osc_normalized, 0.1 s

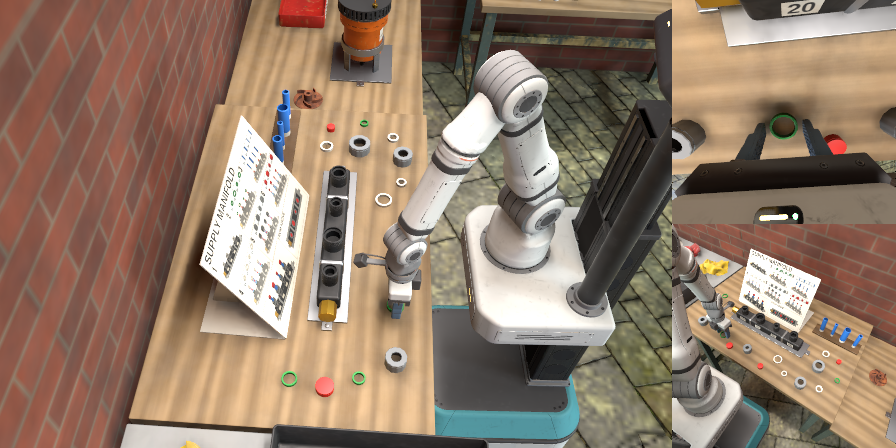R 346 152 16, 0 0 -100, -5 -100 0, 52. Base. Camera 476 941 1276, 1 -63 -78, -100 -2 1

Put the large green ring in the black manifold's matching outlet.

[0.000, -0.001, -0.003, 0.000, 0.000, 0.000, 0.36, 0.000, 0.000, 0.000]
